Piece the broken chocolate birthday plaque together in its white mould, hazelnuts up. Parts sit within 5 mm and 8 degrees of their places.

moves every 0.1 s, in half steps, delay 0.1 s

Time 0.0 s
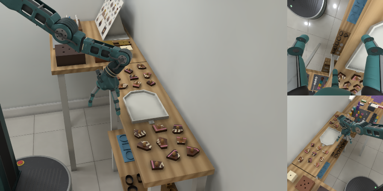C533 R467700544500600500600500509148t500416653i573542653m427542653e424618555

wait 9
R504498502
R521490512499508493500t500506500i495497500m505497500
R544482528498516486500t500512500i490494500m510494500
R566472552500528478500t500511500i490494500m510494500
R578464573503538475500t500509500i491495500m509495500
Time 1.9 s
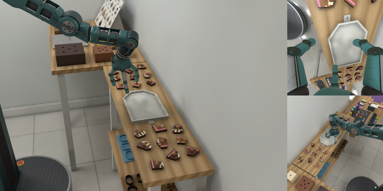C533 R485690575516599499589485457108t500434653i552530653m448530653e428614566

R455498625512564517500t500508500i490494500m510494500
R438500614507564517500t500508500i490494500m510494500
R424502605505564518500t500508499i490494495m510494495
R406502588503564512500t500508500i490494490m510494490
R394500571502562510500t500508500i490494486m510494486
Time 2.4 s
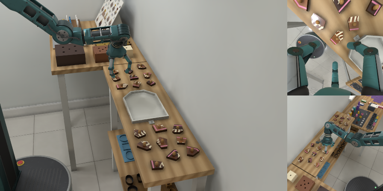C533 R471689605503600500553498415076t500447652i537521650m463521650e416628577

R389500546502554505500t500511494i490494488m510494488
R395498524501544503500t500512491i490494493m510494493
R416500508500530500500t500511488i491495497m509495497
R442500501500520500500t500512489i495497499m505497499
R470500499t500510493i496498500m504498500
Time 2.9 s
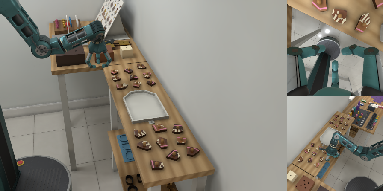C533 R446689613501600500517500401041t500464642i522513637m478513637e390646577

Rt500508496i498499500m502499500
R497502501t500506499
R500500500500502500500t500505500
Rt500496501i498499499m502499499
R500500500500500500500t500502500i499500500m501500500
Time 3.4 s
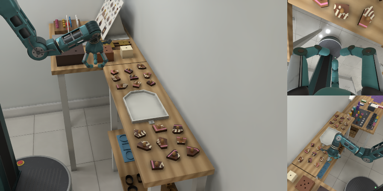C533 R444689614500600500513500401030t500476637i520511637m480511637e385648576

hold
R500500500
hold
B508500502
B522500505
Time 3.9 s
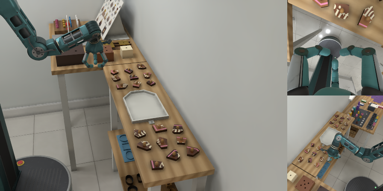C533 R444689613500600500514500401028t500477637i519511637m481511637e385648576

B538500508
B550500511
B557501513
B556501513
B549501510
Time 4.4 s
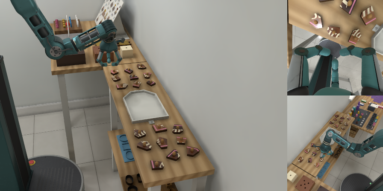C533 R464689619500600500517500401028t500477637i519511637m481511637e404648580

B535500506
B518500503
B511500506
B519500517
B535501530
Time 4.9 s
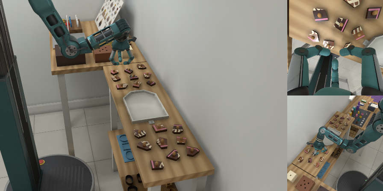C533 R476689624500600500520500402028t500477637i519511637m481511637e420648583

B546502539
B549502541
B542501533
B526501521
hold
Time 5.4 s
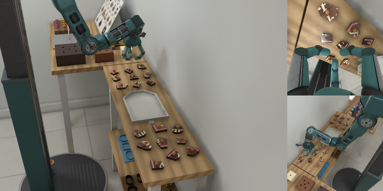C533 R492690641499600500531500405028t500477637i519511637m481511637e438648593

hold
hold
hold
hold
hold
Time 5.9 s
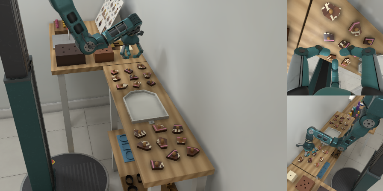C533 R489689641501600500532500405028t500477637i519511637m481511637e439648594

hold
hold
hold
hold
R490506520500496500500
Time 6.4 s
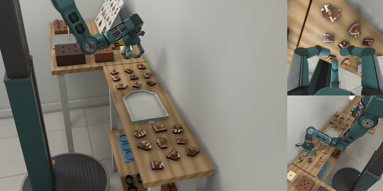C533 R489689641500600500532500405028t500477637i519511637m481511637e439648594

R482520538500494500500
R480554537500494500500
R484584523
R490582511500498500500
R496560503
